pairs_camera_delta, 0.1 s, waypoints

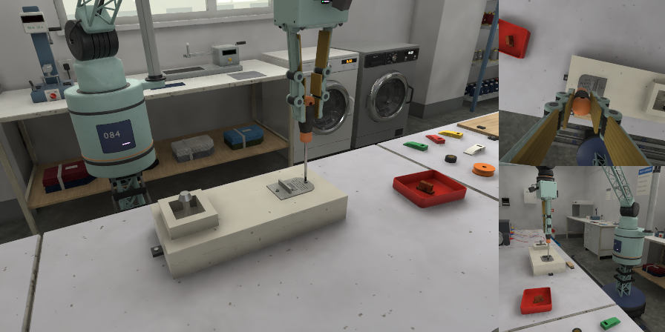R 123 -124 707, 5 89 45, -88 25 -41, 31. Camera 461, -5 -89 -45

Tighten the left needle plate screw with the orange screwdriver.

position x=+1 y=+2 z=+0 rotation rx=+1.5 ry=+26.3 rz=+13.3 grip=-31
